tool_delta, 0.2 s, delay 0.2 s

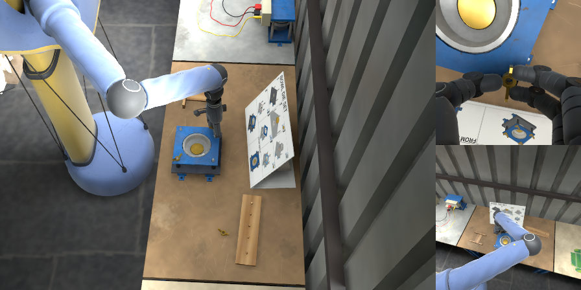R -23 1701 1164, 1 100 0, -20 0 98, 9, tips 0 -19 159, 15 13 161, -15 12 160. Base. Camera 1811, -1 84 54, 100 1 0

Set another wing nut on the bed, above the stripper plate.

R500500513500500500491t500503499i500495498m500498498 B500500500
